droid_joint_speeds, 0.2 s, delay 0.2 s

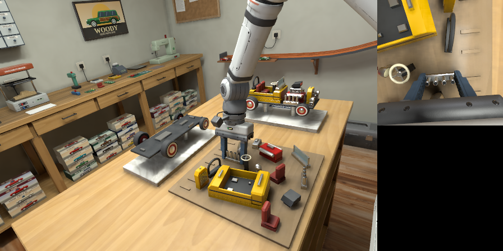R joints 18 40 112 18 33 -124, 527 -116 25, -1 17 -98, 100 1 -1, 55. Torso joints 543. Camera 213 403 451, 62 -66 -43, -77 -62 -15

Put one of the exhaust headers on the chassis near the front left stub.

[-0.03, -0.14, -0.17, -0.11, 0.24, 0.43, 0.59, 0.000]
